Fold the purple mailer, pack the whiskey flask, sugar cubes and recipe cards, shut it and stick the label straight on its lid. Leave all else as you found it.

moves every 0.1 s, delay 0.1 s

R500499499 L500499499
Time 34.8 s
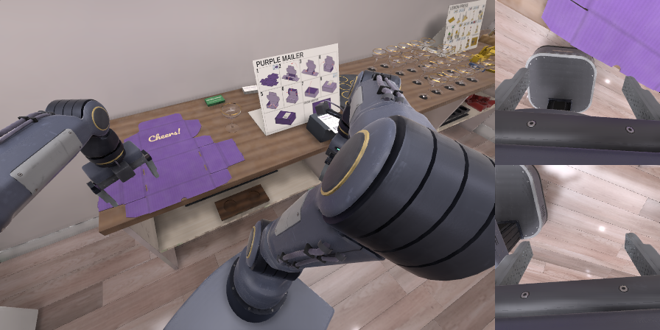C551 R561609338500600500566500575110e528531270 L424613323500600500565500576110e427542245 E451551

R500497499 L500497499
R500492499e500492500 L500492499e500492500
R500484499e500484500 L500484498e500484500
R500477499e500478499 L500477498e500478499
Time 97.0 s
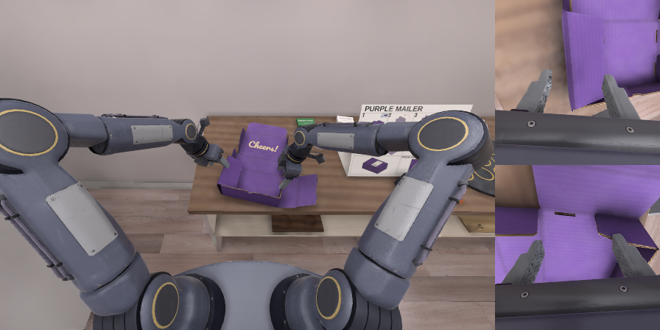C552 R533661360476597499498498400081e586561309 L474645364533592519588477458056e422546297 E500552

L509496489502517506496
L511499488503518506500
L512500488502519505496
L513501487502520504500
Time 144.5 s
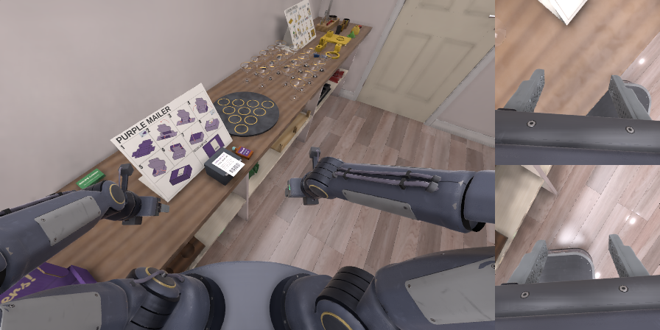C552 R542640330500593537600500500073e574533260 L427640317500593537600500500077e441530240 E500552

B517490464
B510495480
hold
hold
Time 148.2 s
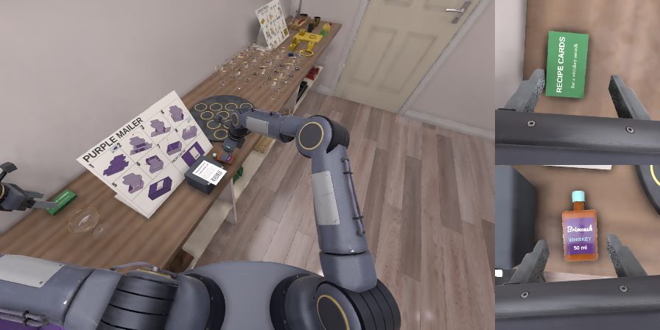C552 R477663394465593513534500594070e543578330 L317663336518593533588499453077e368598268 E500552

hold
hold
L502497499
R502499498 L502496499
hold
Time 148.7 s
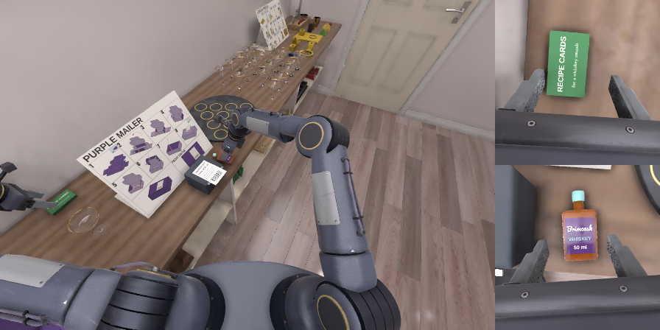C552 R477663394465593513535500594070e543578330 L317662336518593533589500453077e368598268 E500552

hold
hold
R497517502500502501500 L499514505
R493533504500504501500 L497527511
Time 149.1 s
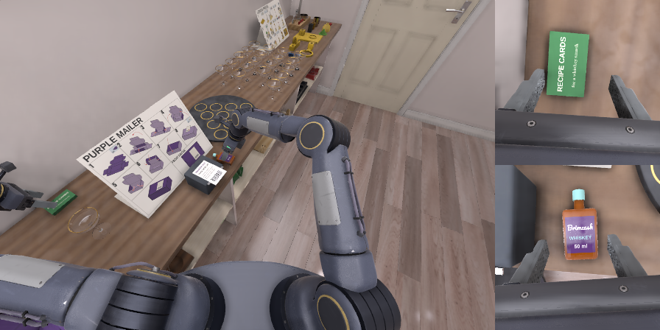C552 R477663394465593513535500594070e542579330 L317662336518593533589500454077e368599269 E500552

R493534504 L497531512
R496519502 L499523508500500501500
R500508499 L501514502
L502507500
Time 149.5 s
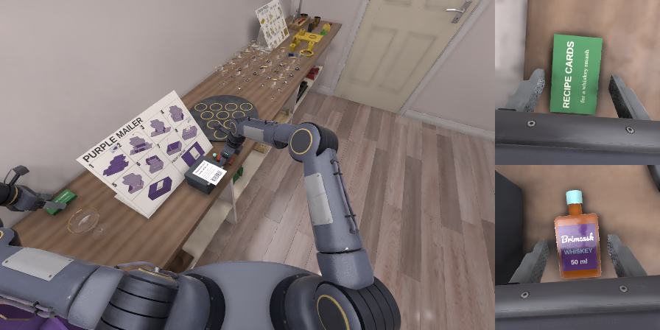C552 R475675396465593514538501593070e540586332 L316674340517593533589500453077e368608274 E500552

hold
hold
R501499499501500500497 L501498499500500500497
hold
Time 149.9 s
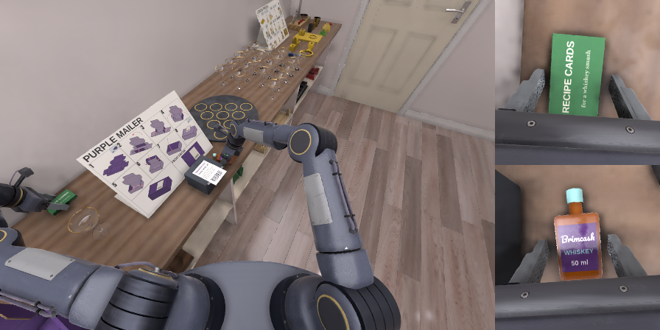C552 R474675396465593514538500593070e540586332 L316675340517593533589500453077e368608275 E500552

hold
hold
R501499499500500500497 L501499499500500500497
hold
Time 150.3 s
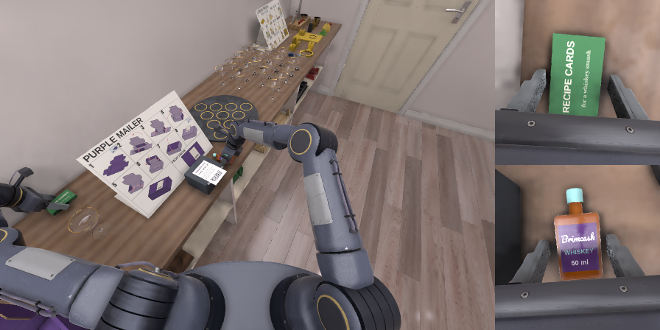C552 R474675396465593515538500593064e540585332 L316675340517593533589500453070e368608275 E500552

R501499499500500500497 L501499499500500500497
hold
R501499499500500500497 L502498499500500500497
hold
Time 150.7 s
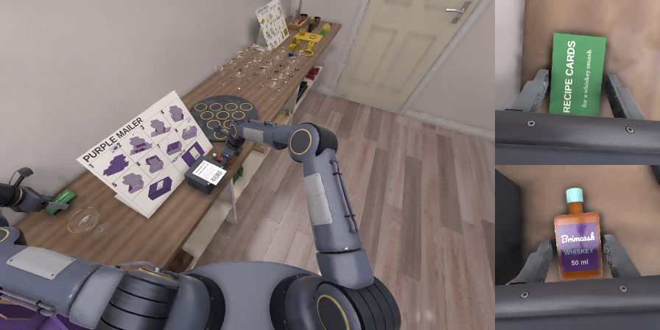C552 R474675396465593515538500593058e539585332 L316675340518593533589500454064e368609275 E500552

R501499499500500501497 L501498499500500501497
L501499499
R501499499500500500497 L501499499500500500497
hold
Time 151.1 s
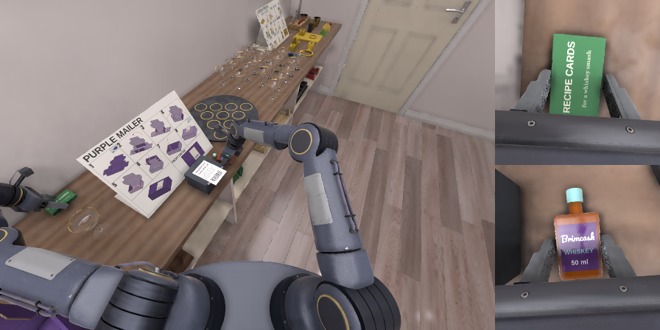C552 R475675396465592514538500593052e540586332 L316675340517593533588500453059e368608275 E500552

R500499499500500500497 L501499499500500500497
hold
R501499499500500500497
hold
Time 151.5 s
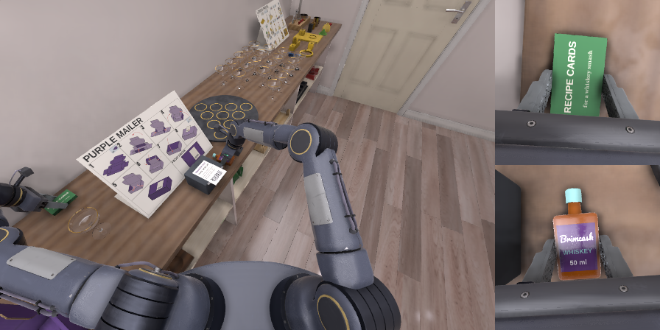C552 R474675396465593514538500593050e540586332 L316675340517593533589500454058e368608275 E500552

R501497499 L502496499500500500497
R503484498 L503482497
R506468497 L505466495
R507458496 L508457493
R508460495500501500500 L511458492
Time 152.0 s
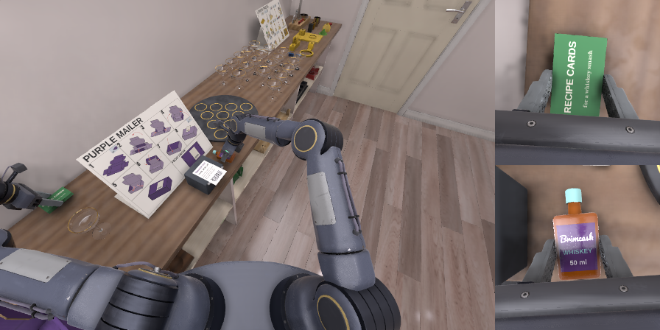C552 R476665395465593514538500593050e542579330 L317665339517593533589500454058e368600271 E500552

R511465492500503500500 L514460492
R516469488499506500500 L517461491
R521475482499508499500 L522462489
R525480477498511498500 L525464488
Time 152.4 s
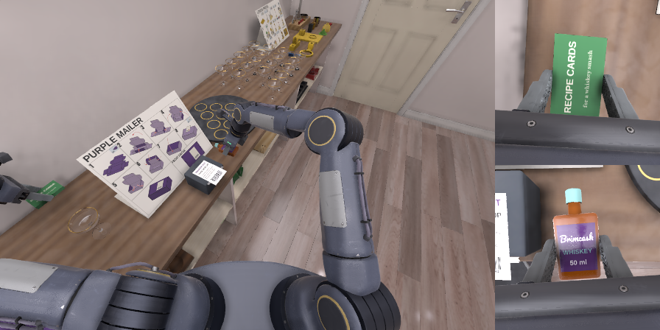C552 R482652390467593516545500589050e547567324 L324649336517593533589500454058e370587262 E500552

R529486471498513498500 L529469486500499500500
R533490467498516498500 L533473486501498500500
R536492464498517498500 L538479483500497500500
R536493464499518498500 L541484481500497500500
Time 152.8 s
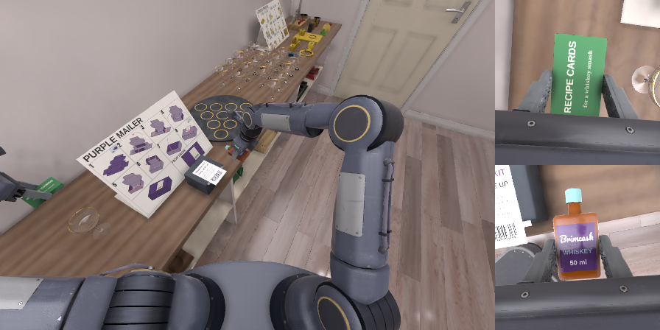C552 R495648378474594520563501578050e553553313 L337638330516593533590501456058e376572250 E500552

R535493465499518499500 L546490479500496499500
R536493464499518499500 L550494477500494499500
R536493464500518499500 L552497476500493500500
R536494464500518499500 L553497476500494500500
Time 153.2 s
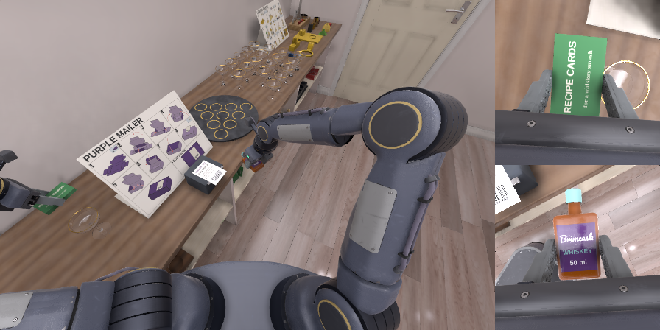C552 R509645364481595526581500559050e557542298 L356636322513593535593501464058e389556238 E500552

R535494465500518499500 L552498477500494499500
R534494467500517499500 L550499479500494499500
R533494467501517500500 L550499482500494499500e539477487
R535494466502518500500 L552500485500494500500e532486482
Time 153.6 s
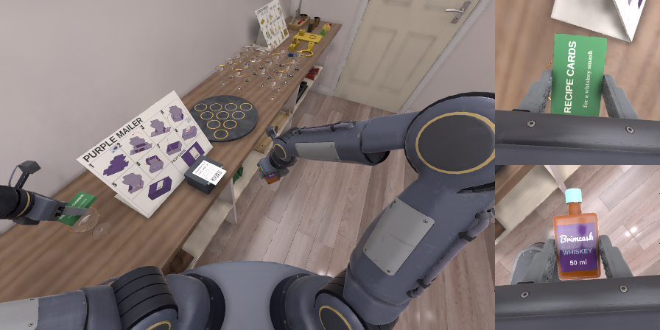C552 R522643350489595530593500537050e561535283 L376635313510593536596500472058e407543234 E500552

R536493464502519501500 L554500490500494500500
R536493463502519501500 L555501496500494500500
R536494464503519501500 L556501503501494499500
R534494466503518501500 L556502508501494499500
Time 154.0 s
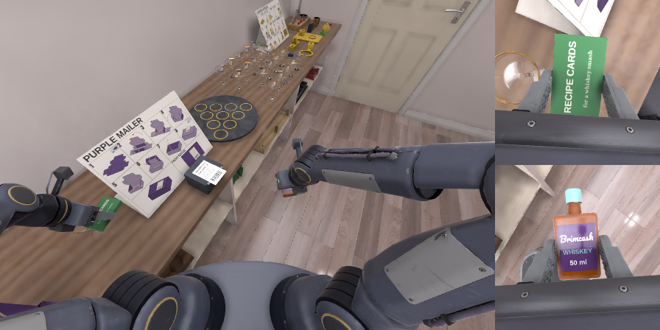C552 R537641335496593536599500511050e569532266 L398636312506593536598500481058e416541227 E500552

R524496476502512501500 L557503511500493500500
R511499490500505500500 L557503512500493500500
R502500499 L556504513500494500500
L556504513500494499500
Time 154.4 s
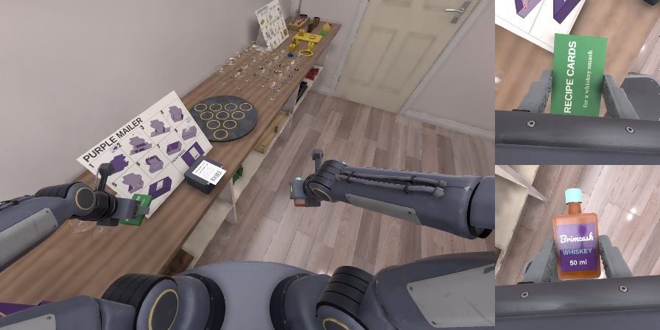C552 R543640329500593537600501500050e575533259 L422638316502593537600501491058e419537232 E500552

L557503513501493499500
L556503513501493499500
L540502509
L518500504
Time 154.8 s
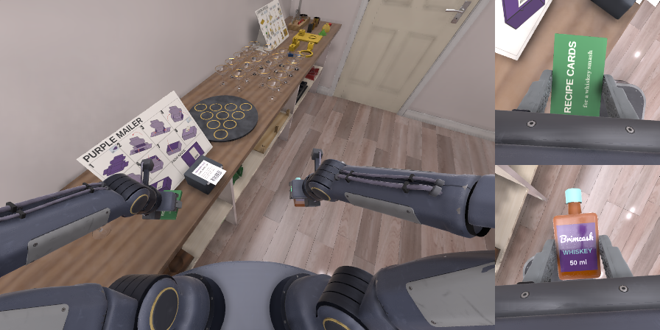C552 R543640329500593537600501500050e574533259 L442640321500593537600501499058e420535244 E500552

R500499499
hold
hold
hold
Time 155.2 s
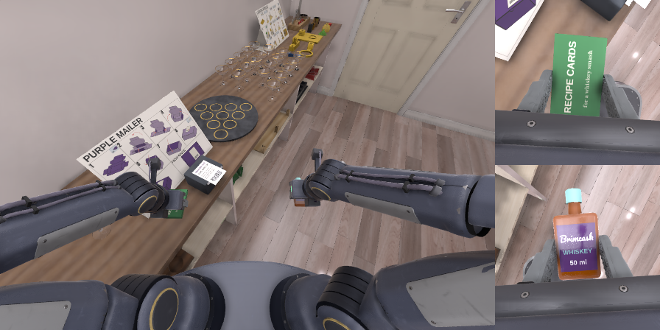C552 R543640329500593537600501500050e574533259 L443640321500593537600500499058e420535245 E500552

hold
L499500501
hold
L500500500
hold
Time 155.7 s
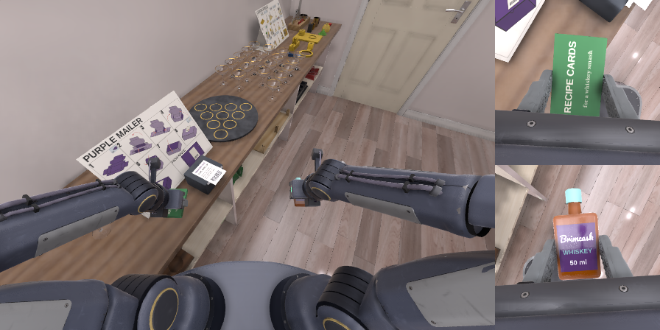C552 R543640329500593537600501500050e575533259 L443640322500593537600500499058e420535245 E500552

hold
B499501501
B497502507
B493505515
B489509526
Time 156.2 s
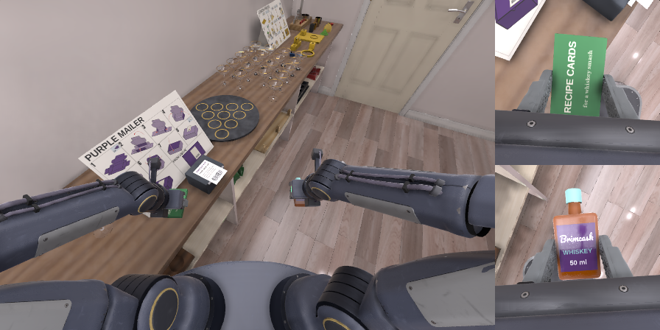C552 R543640329500593537600501500050e574533258 L443640322500593537600500499058e419535245 E500552

B485513535
B481515544
B477517551
B473520559
